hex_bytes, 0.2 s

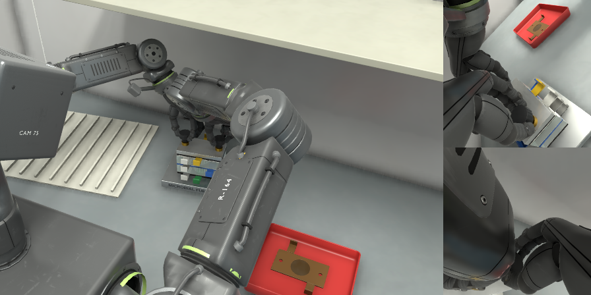R 21 650 853, 0 100 0, 78 0 62, 21, tips 13 23 104, 20 56 105, 5 56 105, -8 35 48, -18 34 43. L -61 650 871, 0 100 0, -92 0 40, 21, tips 15 -22 105, 20 -55 106, 5 -56 105, -8 -34 48, -18 -34 44. Base. Camera 1575, 2 62 78, 100 -4 0

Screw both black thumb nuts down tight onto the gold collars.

8048077FF800800800EC4800800800800800800800800800800800800800800800800800800800800800EE87F38017F48008008008008008008008008007FC7F47F4800800800
